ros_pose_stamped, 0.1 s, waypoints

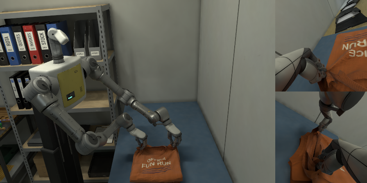R 496 141 119, 0 -1 -100, 100 1 0, 0, tips 17 41 134, 27 55 136, 5 52 136, -11 52 132. L 701 220 119, 3 -2 -100, -93 36 -3, 0, tips 17 -39 134, 26 -52 135, 8 -53 136, -11 -51 131. Base. Camera 1022 -1016 1077, -38 84 -40, 92 39 -7
right_pose: {position: {x: 0.4962, y: 0.1406, z: 0.1192}, orientation: {x: 0.703, y: 0.711, z: -0.003, w: 0.002}}
right_gripper: {position: 0.0000}
right_thumb: {thumb_x: 0.0171, thumb_y: 0.0411, thumb_z: 0.1335}
right_index: {index_x: 0.0269, index_y: 0.0550, index_z: 0.1360}
right_middle: {middle_x: 0.0049, middle_y: 0.0518, middle_z: 0.1362}
right_ring: {ring_x: -0.0112, ring_y: 0.0515, ring_z: 0.1315}
left_pose: {position: {x: 0.7011, y: 0.2196, z: 0.1189}, orientation: {x: -0.565, y: 0.825, z: -0.015, w: 0.009}}
left_gripper: {position: 0.0000}
left_thumb: {thumb_x: 0.0167, thumb_y: -0.0392, thumb_z: 0.1340}
left_index: {index_x: 0.0260, index_y: -0.0520, index_z: 0.1351}
left_middle: {middle_x: 0.0077, middle_y: -0.0528, middle_z: 0.1363}
left_ring: {ring_x: -0.0111, ring_y: -0.0514, ring_z: 0.1315}
base: {forward: 0.0000, left: 0.0000, turn_left: 0.000}

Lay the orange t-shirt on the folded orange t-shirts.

right_pose: {position: {x: 0.4923, y: 0.1498, z: 0.1042}, orientation: {x: 0.705, y: 0.710, z: 0.006, w: 0.008}}
right_thumb: {thumb_x: 0.0217, thumb_y: 0.0780, thumb_z: 0.1137}
right_index: {index_x: 0.0187, index_y: 0.0306, index_z: 0.1236}
right_middle: {middle_x: 0.0055, middle_y: 0.0387, middle_z: 0.1285}
right_ring: {ring_x: -0.0112, ring_y: 0.0516, ring_z: 0.1316}
left_pose: {position: {x: 0.6972, y: 0.2289, z: 0.1039}, orientation: {x: -0.565, y: 0.825, z: -0.019, w: 0.010}}
left_thumb: {thumb_x: 0.0225, thumb_y: -0.0790, thumb_z: 0.1132}
left_index: {index_x: 0.0183, index_y: -0.0299, index_z: 0.1236}
left_middle: {middle_x: 0.0058, middle_y: -0.0406, middle_z: 0.1281}
left_ring: {ring_x: -0.0111, ring_y: -0.0519, ring_z: 0.1315}
base: {forward: -0.0002, left: 0.0001, turn_left: -0.001}
